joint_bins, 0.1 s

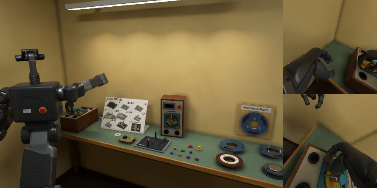R joints 100 38 -121 105 74 -29 25, 464 -82 157, 0 0 -100, 62 79 0, 28, tips 15 25 124, 24 68 126, 6 68 125, -10 40 65, -22 40 58. L joints 5 24 -10 138 25 -78 67, 403 131 221, 25 -66 -71, -94 -35 0, 29, tips 15 -25 124, 24 -68 125, 6 -69 126, -10 -40 66, -21 -39 60. Torso joints 370. Base. Camera -1505 -610 836, 96 -7 -26, -8 -100 -2

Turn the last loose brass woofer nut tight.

118 130 141 120 157 120 79 75 128 128 128 128 128 128 128 128 128 128 128 128 128 128 128 128 128 128 128 128 128 128 78 128 128 128 128 128 128 128 128 128 128 128 128 128 128 128 128 128 128 128
